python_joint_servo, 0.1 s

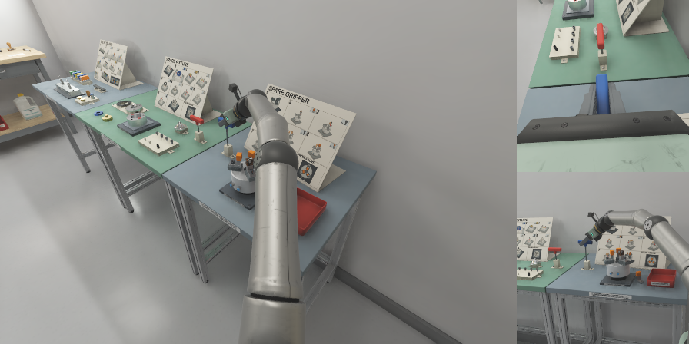R joints 57 61 29 37 18 49 -58, 692 -522 154, 79 1 -61, 2 -100 0, 17. Torso joints 432. Camera -11 84 607, 51 -60 -61, -76 -65 0
arm.servo_j([0.989, 1.067, 0.500, 0.654, 0.309, 0.861, -1.021])
arm.gripper.move(0.017)
torso.move(0.432)

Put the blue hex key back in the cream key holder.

arm.servo_j([0.994, 1.068, 0.504, 0.667, 0.311, 0.850, -1.030])
arm.gripper.move(0.009)
